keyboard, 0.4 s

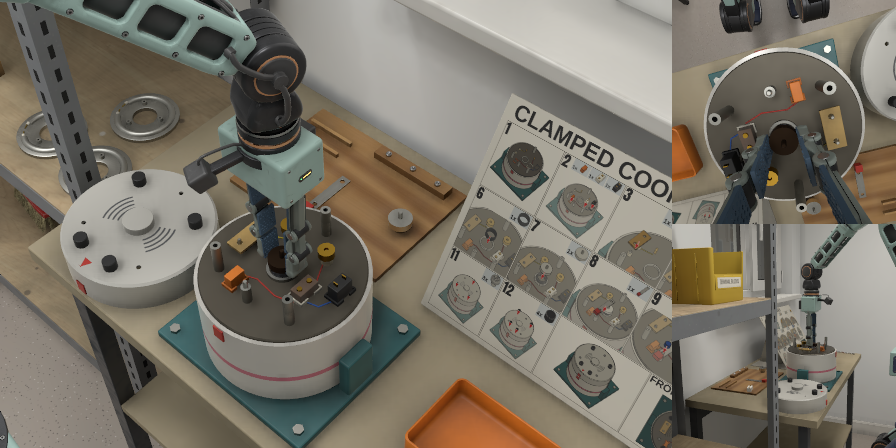R -79 861 715, 1 100 0, -74 0 68, 32. Base. Camera 1754, -1 75 66, 100 2 0

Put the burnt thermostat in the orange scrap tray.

> r17 x31
